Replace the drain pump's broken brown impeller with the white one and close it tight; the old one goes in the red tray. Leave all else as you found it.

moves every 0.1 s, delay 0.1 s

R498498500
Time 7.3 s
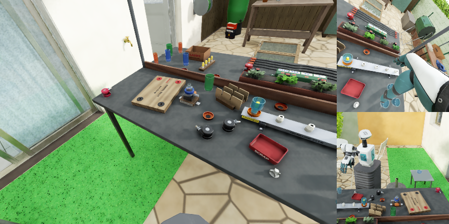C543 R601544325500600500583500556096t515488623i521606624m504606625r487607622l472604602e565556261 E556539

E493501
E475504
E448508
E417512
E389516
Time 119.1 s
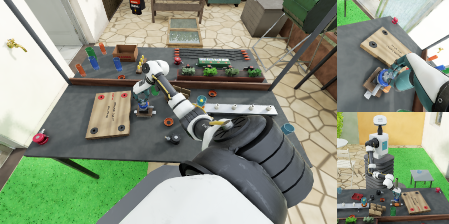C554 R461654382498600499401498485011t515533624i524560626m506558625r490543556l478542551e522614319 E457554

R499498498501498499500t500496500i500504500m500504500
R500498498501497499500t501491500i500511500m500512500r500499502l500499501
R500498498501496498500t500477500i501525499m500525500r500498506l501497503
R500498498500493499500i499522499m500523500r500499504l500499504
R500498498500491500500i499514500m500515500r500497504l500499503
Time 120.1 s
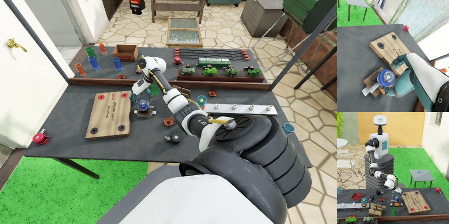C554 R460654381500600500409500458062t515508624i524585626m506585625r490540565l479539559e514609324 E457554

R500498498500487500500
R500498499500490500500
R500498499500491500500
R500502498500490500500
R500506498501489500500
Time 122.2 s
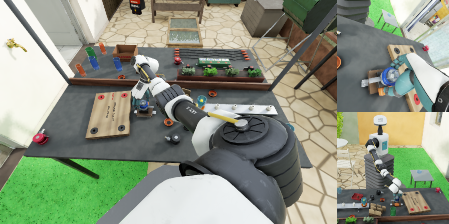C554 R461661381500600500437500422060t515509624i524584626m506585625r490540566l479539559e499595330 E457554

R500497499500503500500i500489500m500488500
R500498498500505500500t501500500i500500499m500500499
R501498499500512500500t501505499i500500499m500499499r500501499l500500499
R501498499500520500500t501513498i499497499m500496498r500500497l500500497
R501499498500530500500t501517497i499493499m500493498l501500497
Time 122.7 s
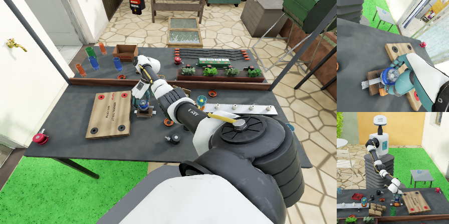C554 R461661381500600500426500433049t515516624i524579625m506579625r490540565l479539558e505601328 E457554

R500498498500538500500t501514498i499492499m500492498r500500497
R500498498500544500500t501516497i499490499m499489498r500500497l501501498
R500498498501551500500l500500498
R500498498501556500500r500500497l500500498
R500498498500559501500r500500497l500500498
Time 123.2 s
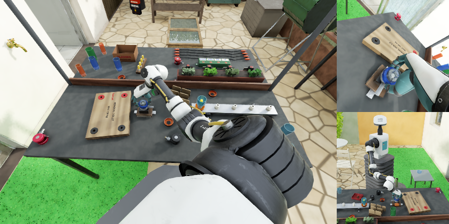C554 R461661381501600500400501503047t514517624i524578625m506579625r490540560l479539555e523618314 E457554

R500498499500560501500
R500498499500560500500t502516498m500490498r500501498l500501498
R500498499501559499500
R500498499501559499500
R500499499500560499500r499501499l500501499
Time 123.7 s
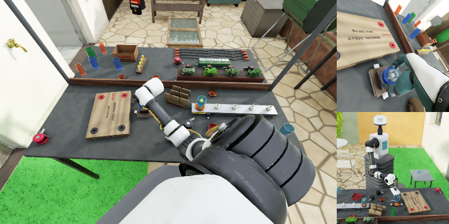C554 R461661381499600500449500586047t515516624i524578625m506578625r491541558l479540552e516627295 E457554

R500499499500559499500
R500498499500560499500
R500498499501560499500t501517497r500501499l500501499
R500499499501559499500
R500498499501559499500
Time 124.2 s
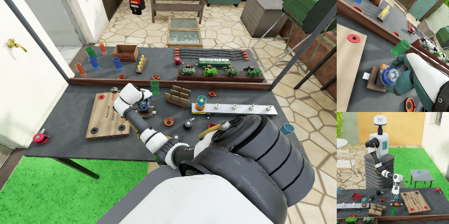C554 R461661381499600500545501589047t515516624i524578625m506578625r490542556l478542551e496622293 E457554

R501498499500558499500
R501498499500554500500
R501498499500550500500
R501498499500542500500
R501498498500532499500
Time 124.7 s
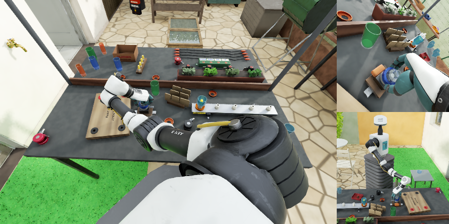C554 R461661381500600500598500522047t515516624i524577625m506578625r490542556l478542551e481604309 E457554

R501498498500519499500
hold
hold
hold
Rt501510499i500496500m500495499
R500498498500498500500t500501500i500499500m500499500
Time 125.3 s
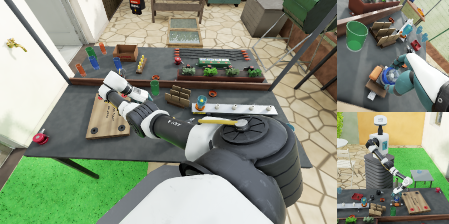C554 R461661381500600500600500505047t515515624i524577625m506577625r490542556l478542551e478598313 E457554

R500498498500496500500t500498500i500502500m500502500
R500498498500492500500t500496500i500504500m500504500
R500498498501484500500t500494500i500507500m500508500r500499502l500499501
R500499498501475500500t499494500i500507500m500506500r500499504l500498504
R500499498500463500500t500497500i500504500l501497504
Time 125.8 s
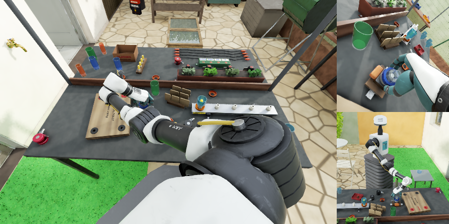C554 R461661381500600500597500526060t515509624i524584625m506584625r490541558l478541552e481606308 E457554

R500498499500452500500r500499507l501498505
R500498499500446500500r500499505l500500503
R501498498501444500500r500500504l500500503
R501498499501444500500r500500502
R500499499500444500500r500500502l501500502
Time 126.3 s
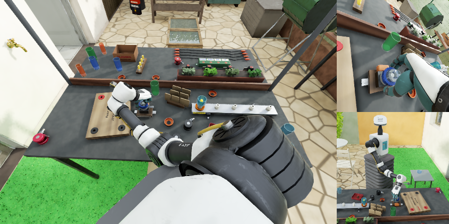C554 R461661381500600500542500591062t515508624i524585625m506585625r490540565l478539558e496623293 E457554

R500498499500444500500
R500498499500444500500
R500498499500445501500l500500501
R500498499500444501500
R500499499500443501500
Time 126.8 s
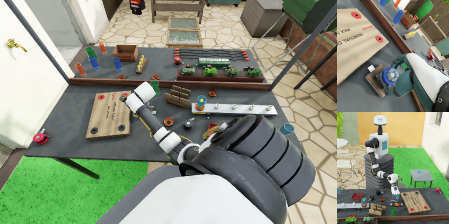C554 R461661381500600500451500587062t515508624i524585625m506585625r490540566l479539559e515627295 E457554

R499498499500444501500
R499498499499444500500
R499498499499444500500
R500498499499443500500
R500498499499446501500
